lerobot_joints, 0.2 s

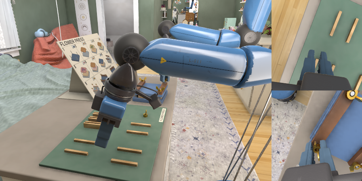R joints 0 2 99 0 -102 -126, 449 -213 80, 0 0 -100, 80 59 0, 15. L joints 12 6 94 0 -79 0, 539 310 84, 34 7 -94, 20 -98 0, 11. Torso joints 752. Base. Camera 354 680 362, 24 -90 -36, -97 -25 -2
{"right_j1.pos": -0.3, "right_j2.pos": 2.3, "right_j3.pos": 99.4, "right_j4.pos": 0.0, "right_j5.pos": -101.6, "right_j6.pos": -126.2, "right_grip.pos": 16, "left_j1.pos": 11.7, "left_j2.pos": 5.6, "left_j3.pos": 93.7, "left_j4.pos": 0.2, "left_j5.pos": -78.9, "left_j6.pos": -0.1, "left_grip.pos": 12, "t1.pos": 751.6, "forward.pos": 0.0, "left.pos": 0.0, "turn_left.pos": 0.0}

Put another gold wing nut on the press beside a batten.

{"right_j1.pos": -0.4, "right_j2.pos": 2.1, "right_j3.pos": 99.9, "right_j4.pos": 0.1, "right_j5.pos": -101.9, "right_j6.pos": -126.6, "right_grip.pos": 8, "left_j1.pos": 11.7, "left_j2.pos": 5.6, "left_j3.pos": 93.8, "left_j4.pos": 0.2, "left_j5.pos": -79.0, "left_j6.pos": -0.1, "left_grip.pos": 12, "t1.pos": 751.3, "forward.pos": 0.1, "left.pos": -0.2, "turn_left.pos": 0.0}
